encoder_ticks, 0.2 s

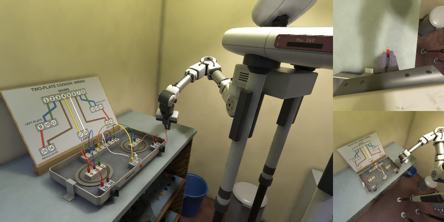R joints 22 110 -103 136 85 -93 -22, 555 152 84, 33 -34 -88, -71 -70 1, 7. Torso joints 672. Base. Camera -227 710 539, 77 -53 -35, -54 -84 9
2299,3296,881,3600,3010,986,1799,7,672,0,0,2048

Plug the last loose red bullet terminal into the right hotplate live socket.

2360,3301,978,3586,3102,1018,1719,0,671,0,0,2048
